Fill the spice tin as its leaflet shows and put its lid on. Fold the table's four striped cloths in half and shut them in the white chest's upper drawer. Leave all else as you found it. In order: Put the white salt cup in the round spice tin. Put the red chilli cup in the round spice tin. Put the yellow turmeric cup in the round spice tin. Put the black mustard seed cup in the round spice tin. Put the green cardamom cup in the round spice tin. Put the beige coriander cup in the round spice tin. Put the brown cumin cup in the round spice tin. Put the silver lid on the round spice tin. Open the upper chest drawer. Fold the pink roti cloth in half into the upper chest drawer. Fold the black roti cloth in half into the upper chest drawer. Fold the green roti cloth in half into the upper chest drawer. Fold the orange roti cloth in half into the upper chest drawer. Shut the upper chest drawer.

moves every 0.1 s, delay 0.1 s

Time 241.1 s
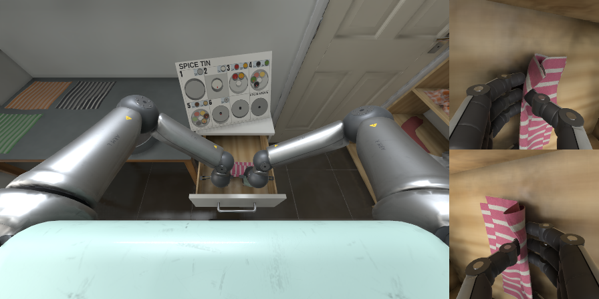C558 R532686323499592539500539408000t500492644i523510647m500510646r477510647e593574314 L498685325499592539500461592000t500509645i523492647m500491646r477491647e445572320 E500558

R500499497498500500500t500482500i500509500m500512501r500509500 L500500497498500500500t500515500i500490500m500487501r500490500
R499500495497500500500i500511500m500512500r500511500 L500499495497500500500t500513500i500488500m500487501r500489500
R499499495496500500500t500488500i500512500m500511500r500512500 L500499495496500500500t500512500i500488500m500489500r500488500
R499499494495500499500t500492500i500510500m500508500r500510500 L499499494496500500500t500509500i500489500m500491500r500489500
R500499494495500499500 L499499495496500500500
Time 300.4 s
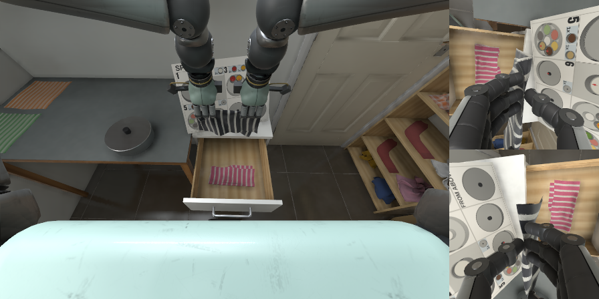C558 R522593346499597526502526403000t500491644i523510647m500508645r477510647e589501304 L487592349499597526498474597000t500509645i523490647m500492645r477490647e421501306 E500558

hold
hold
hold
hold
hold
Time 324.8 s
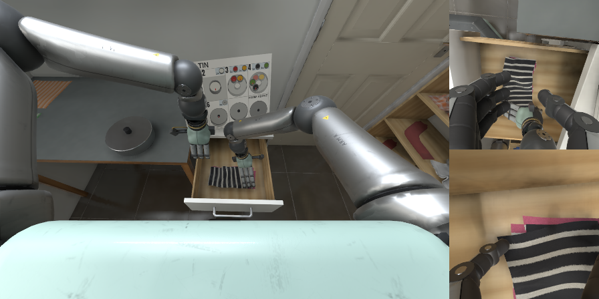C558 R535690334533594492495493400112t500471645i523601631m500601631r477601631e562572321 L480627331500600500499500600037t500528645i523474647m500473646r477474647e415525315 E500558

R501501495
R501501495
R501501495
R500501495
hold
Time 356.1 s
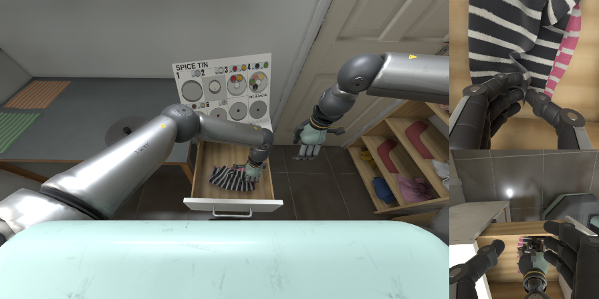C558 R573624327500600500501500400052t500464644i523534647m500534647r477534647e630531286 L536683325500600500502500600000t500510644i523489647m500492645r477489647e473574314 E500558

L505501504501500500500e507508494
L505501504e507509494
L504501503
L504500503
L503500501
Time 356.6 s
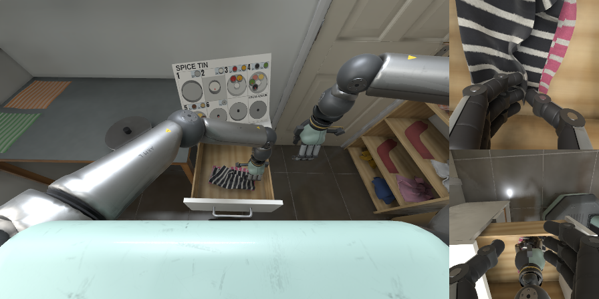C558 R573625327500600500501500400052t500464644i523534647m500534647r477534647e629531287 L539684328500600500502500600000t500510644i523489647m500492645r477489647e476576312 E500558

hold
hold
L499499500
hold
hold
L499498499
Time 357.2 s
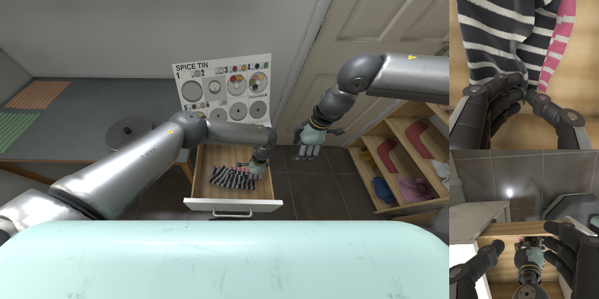C558 R573625327500600500501500400052t500464644i523534647m500534647r477534647e629531287 L539684328500600500502500600000t500510644i523489647m500492645r477489647e477576312 E500558

L499497499501500500500
L499494499
L499492498501500500500
L499491498502500500500
L500490498
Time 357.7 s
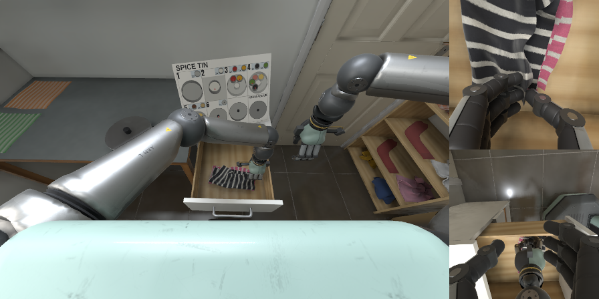C558 R573625327500600500501500400052t500464644i523534647m500534647r477534647e629531286 L539681327500600502502498600000t500510644i523489647m500492645r477489647e475575313 E500558

L500490498501500500500
L499491498501500500500
L499494498
L499496499
hold
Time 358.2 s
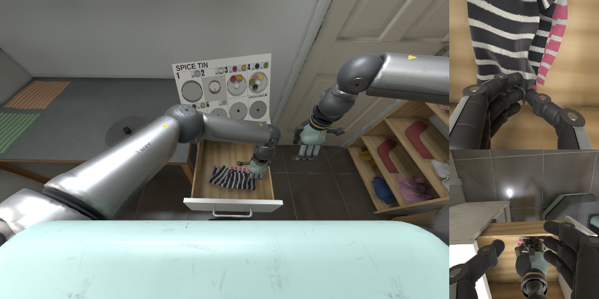C558 R573625327500600500501500400052t500464644i523534647m500534647r477534647e629531287 L539678327500600504502496600000t500510644i523489647m500492645r477489647e475573314 E500558

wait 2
Lt500507501i500497500m500493502r500497500
Lt500512501i500494500m500488502r500494500
Lt500517500i500491500m500482502r500490500
Li500489500r500489500
Lt500510500i500489500m500491500r500489500
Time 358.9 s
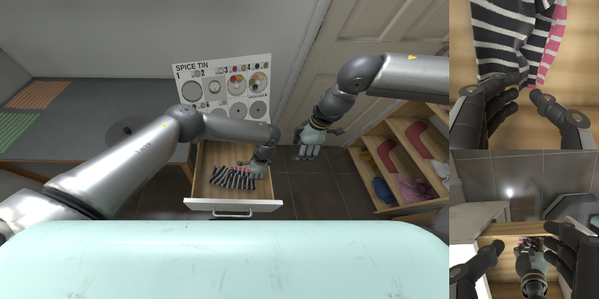C558 R573625327500600500501500400052t500464644i523534647m500534647r477534647e629531287 L539678327500600504502496600024t500521645i523483647m500480647r477482646e475573314 E500558

Lt500505500
Li500496500r500496500
hold
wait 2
L499498499
hold
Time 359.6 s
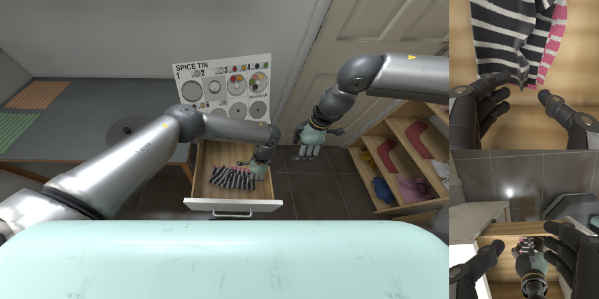C558 R573625327500600500501500400052t500464644i523534647m500534647r477534647e629531287 L539677327500600504502496600037t500528645i523474647m500474647r477474647e475573314 E500558

hold
hold
L498497499
L496493499
L491488498
L486484497501500500500
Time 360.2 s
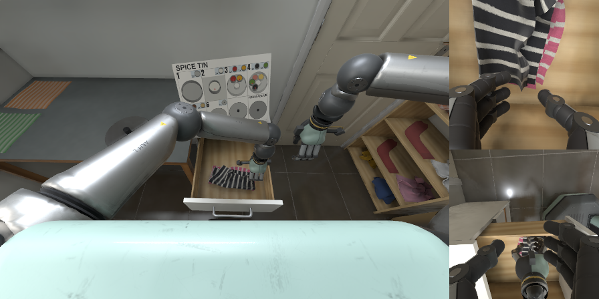C558 R573625327500600500501500400052t500464644i523534647m500534647r477534647e629531287 L537674327500600504502496600037t500528645i523474647m500474647r477474647e472571315 E500558

L483481497
L483479497
L482479497
L481481497e482487507
L480484497e483482507
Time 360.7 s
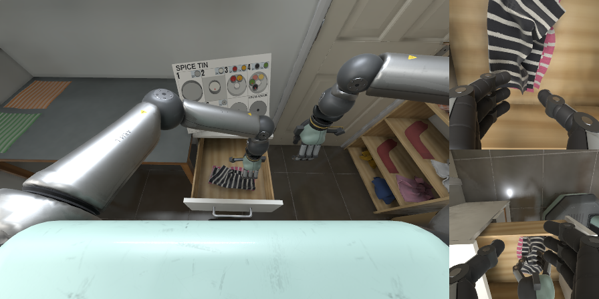C558 R573625327500600500501500400052t500464644i523534647m500534647r477534647e630531286 L528665325500600505502495600037t500528645i523474647m500474647r477474647e461565320 E500558

L477488498e482480507
Re499498500 L475491498e479488504
L474491499e476492504
L473492499
L473493499
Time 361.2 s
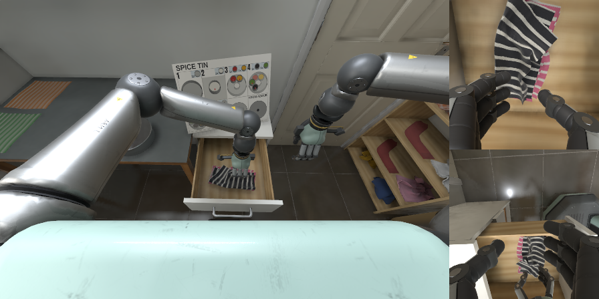C558 R573625327500600500501500400052t500464644i523534647m500534647r477534647e630530286 L515659325500600505502495600037t500528645i523474647m500474647r477474647e449558323 E500558

L475493499
L476493499
L483494498
L490496499
L495499499
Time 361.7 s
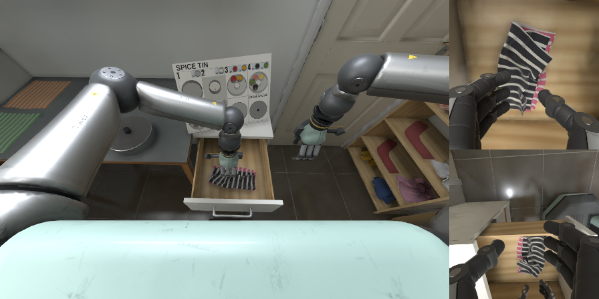C558 R574625327500600500501500400052t500464644i523534647m500534647r477534647e630530286 L505656325500600505502495600037t500528645i523474647m500474647r477474647e439555323 E500558

L498499499
hold
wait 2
R497499498t500503500i500497500m500496500r500497500 L499500499t500502500i500499500m500499500r500499500
R493501497t500505500i500495500m500495500r500495500 L497500498
R485503495501501500500m500495500 L494500497t500501500
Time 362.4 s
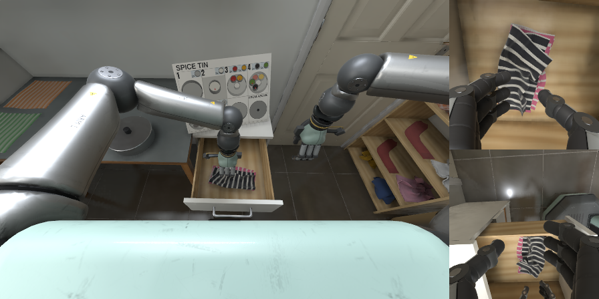C558 R572625327500600500501500400048t500466645i523532647m500532647r477532647e629530287 L505656325500600504502496600039t500529645i523473647m500473647r477473647e438555323 E500558

R476505493t500504500i500495500m500496500r500496500 L491499496500501500500i500499500r500499500
R470507492501501500500t500507499i500496499m500496499r500496499 L489499495
R468509491501501500500t500501500i500499500m500499500r500499500 L488500495499502500500
R469509491501501500500t500503500i500498500m500498500r500498500 L488500495
R469508491501502501500t500499500i500500501m500500501r500500501e478500521 L488500495500501500500
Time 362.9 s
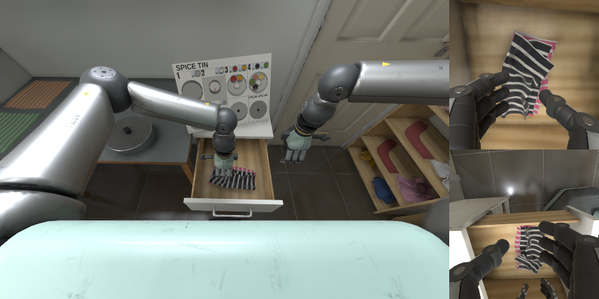C558 R558629323501600502499502400039t500471644i523528646m500528646r477528646e621531297 L499657322500600503504497600039t500529645i523472647m500473647r477472647e433555323 E500558

R468508490 L488500494500502500500
R469508491501501500500t500499501 L488500494500502500500
R469510491501501500500 L489500494
R471513491501501500500 L491501495500501500500
R476518491501502500500m500500499 L494503496500502500500
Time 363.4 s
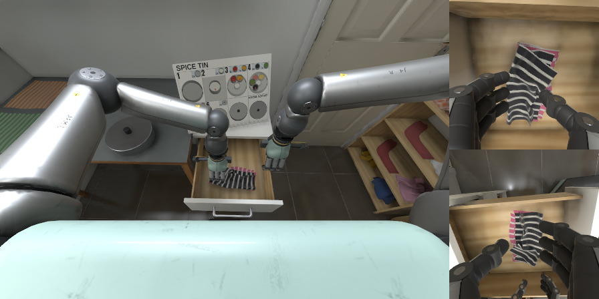C558 R543635318500600503497503400040t500470645i523528647m500528647r477528647e607533309 L494657320500600504507496600039t500529645i523472647m500473647r477472647e428555322 E500558

R481522492 L497504496500502500500
R484526491500501501500e480517513 L499505496500502500500
R485528491500501501500 L499506496500502500500
R485528491 L500506496500502500500
R486527491500501500500 L500506495500502500500
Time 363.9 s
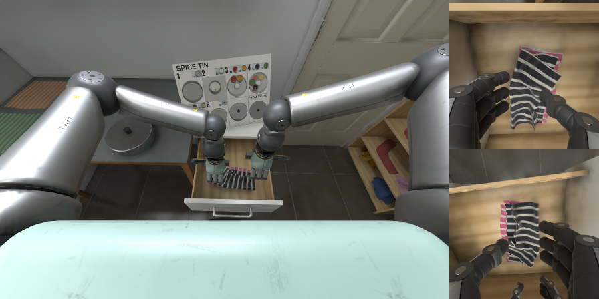C558 R533649314500600503494503400040t500470645i523528647m500528646r477528647e597543316 L493660318500600503511497599039t500529645i523472647m500473647r477472647e428558322 E500558

R489525492 L500506496500502500500
R491523493501501500500 L500508497
R495520494 L500509498500501500500
R499518495 L499510497
R500517495 L500510497500501500500
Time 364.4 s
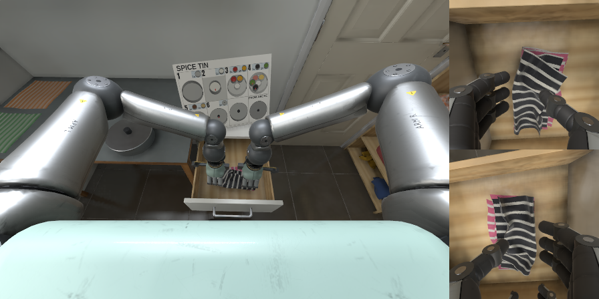C558 R529663310500600504493504400040t500470645i523528647m500528646r477528647e591553318 L493666317500600503513497599039t500529645i523472647m500473647r477472647e429561321 E500558

R500516495 L500511498
R500516496e496511500 L500511498500501500500
R500517495e497509501 L499511498500502500500
R500515496 L500510498
R500513496 L500508498
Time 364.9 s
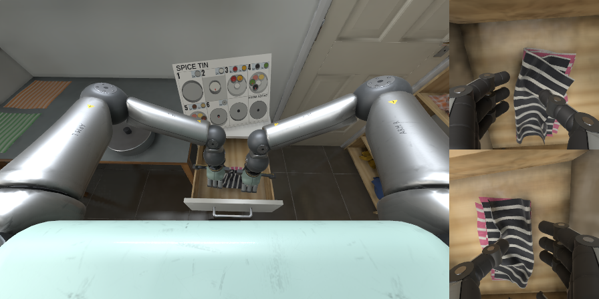C558 R529671308500600504493504400040t500470645i523528647m500528646r477528647e589559318 L493671316500600503516497599039t500529645i523472647m500473647r477472647e430565321 E500558

R500509497 L500505498
R500504498500500500500 L500503499
hold
R499500499
hold
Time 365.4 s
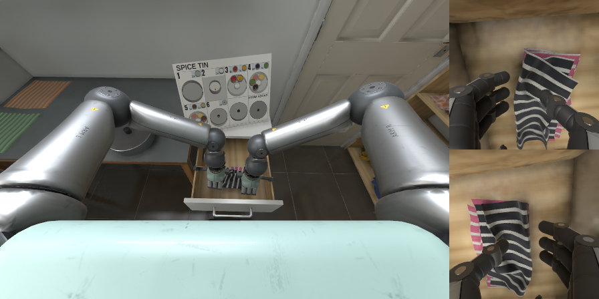C558 R529674308500600504493504400040t500470645i523528647m500528646r477528647e589561318 L493673316500600503516497599039t500529645i523472647m500473647r477472647e430566321 E500558

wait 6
R500500500 L500501500500501500500
R500502500499500500500 L500503500
R500507501498500500500 L500506501498501500500
R499510502497500500500 L501509503497502500500
R499511502497499500500 L501511504497503500500
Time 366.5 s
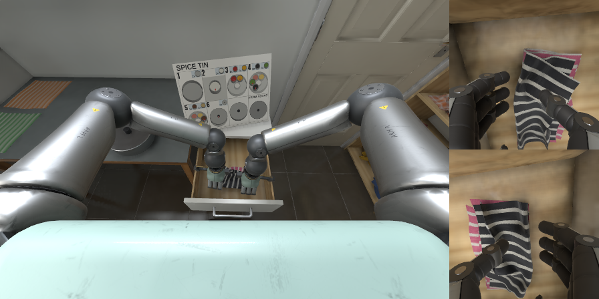C558 R529677308500600501493501400040t500470645i523528647m500528646r477528647e589563318 L493676317500600501518500598039t500529645i523472647m500473647r477472647e430567321 E500558

R500511502497499500500 L500511503497503499500
R500512502497499500500 L500511503497502499500
R499511502497499500500 L500511502497502500500
R500510502497500500500 L500510502498502500500
R500510501498500500500 L500510502498501500500
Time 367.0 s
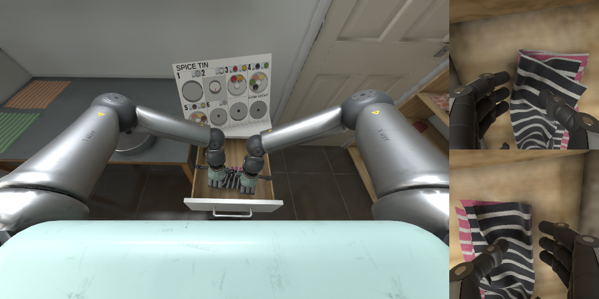C558 R528683309500600495494495400040t500470645i523528647m500528646r477528647e588567318 L494682319500600495522505597039t500529645i523472647m500473647r477472647e432571320 E500558

R500508500 L500508501
R500506500 L500506499e504501500
R500505500500500500500 L500505499
R500505499 L500505500
R500506499 L499505499
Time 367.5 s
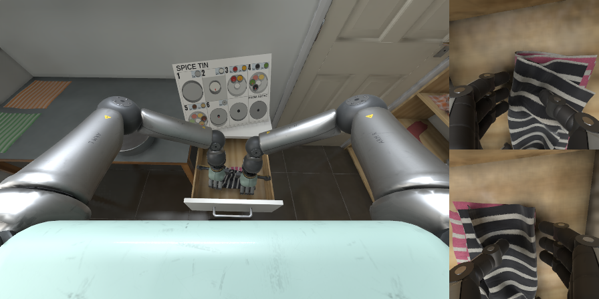C558 R528687310500600494494494400040t500470645i523528647m500528646r477528647e587569317 L494686319500600494523506597039t500529645i523472647m500473647r477472647e433573320 E500558

R500505499 L499505499
R499503499 L500504499
R499501500
R500501499 L500500499
R500501499
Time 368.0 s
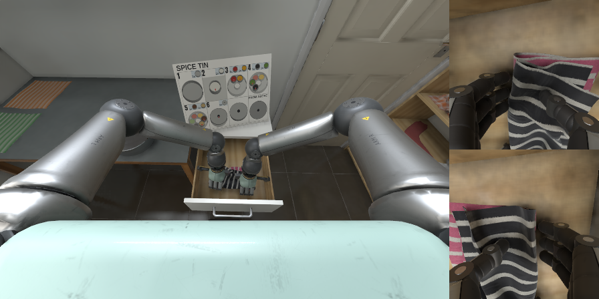C558 R528689310500600494494494400039t500471645i523528647m500528646r477528647e586570317 L494689319500600494523506597039t500529645i523472647m500473647r477472647e434574319 E500558

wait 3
R500497499499500500500 L500496500499500500500
R500494499498500500500t500500499 L500493500498500500500
R500494499498500500500
R500497499t500500499
Rt500499500 L499499499
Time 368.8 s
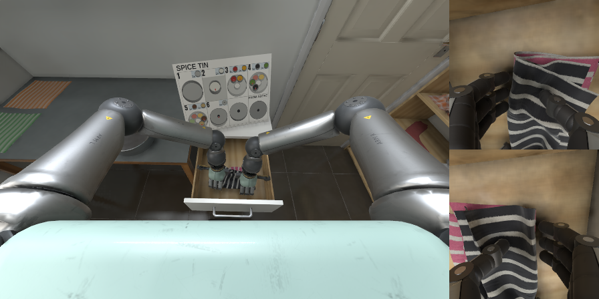C558 R529688310500600492494492400039t500471644i523528647m500528646r477528647e587569317 L494687319500600492523508597039t500529645i523472647m500473647r477472647e433573319 E500558

Rt500500501
hold
L500499499
hold
R500500500
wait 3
R500498498t500504500i500495500m500497501r500495500 L499498498t500497500i500504500m500504500r500503500
R500496497t500505500m500496501 L499497496t500495500i500506500m500506500r500505500
